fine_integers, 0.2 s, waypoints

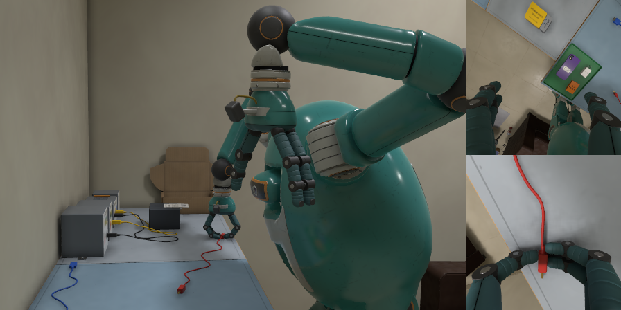R 198 -477 760, 0 -1 -100, 94 -33 0, 8, tips 0 -15 130, 12 10 131, -12 12 131. L 265 471 1092, 0 0 -100, 50 -87 0, 126, tips 0 75 145, 12 -74 147, -12 -74 147. Base. Camera 447 1248 1224, -16 -98 -10, -99 16 1
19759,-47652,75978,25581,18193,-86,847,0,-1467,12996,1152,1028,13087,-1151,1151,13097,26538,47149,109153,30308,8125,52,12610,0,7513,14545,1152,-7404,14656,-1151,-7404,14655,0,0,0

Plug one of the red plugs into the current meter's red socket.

19759,-47653,75864,25602,18165,-87,0,0,-1066,12685,1151,630,12838,-1152,750,12829,26562,47155,109158,30308,8125,51,12610,0,7514,14545,1151,-7404,14656,-1152,-7404,14656,9,-1,3
